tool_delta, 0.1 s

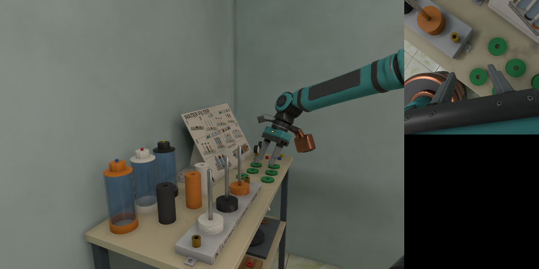R 236 327 945, -41 90 -16, -35 0 94, 63. Camera 421, -1 23 97, 100 3 0

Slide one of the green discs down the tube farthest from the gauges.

R467507532502498496500
